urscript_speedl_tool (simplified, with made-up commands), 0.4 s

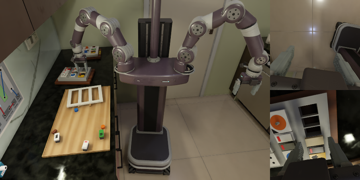R -431 692 1178, 1 100 0, 100 -1 -2, 59. L 627 632 790, 0 100 0, -100 0 6, 94. Base. Camera 770, -1 61 79, 100 2 0

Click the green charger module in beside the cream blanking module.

right: speedl(in_tool([-0.200, 0.084, -0.022, 0.01, -0.01, -0.28]), a=5)
right: rq_move(95)
left: speedl(in_tool([0.001, -0.001, 0.001, 0.00, 0.00, 0.00]), a=5)
left: rq_move(0)
set_base([0.000, 0.000, 0.000])
